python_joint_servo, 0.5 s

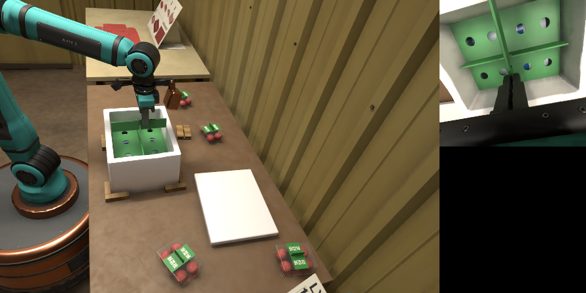R joints 18 -14 113 0 81 -24, 493 -142 202, 0 0 -100, -10 100 0, 3. Base. Camera 466 -950 810, 28 71 -65, 96 -23 15
arm.servo_j([0.320, -0.238, 1.968, 0.005, 1.408, -0.419])
arm.gripper.move(0.003)
base.move(0.000, 0.000, 0.000)

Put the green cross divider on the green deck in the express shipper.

arm.servo_j([0.321, -0.232, 2.029, 0.002, 1.340, -0.420])
arm.gripper.move(0.000)
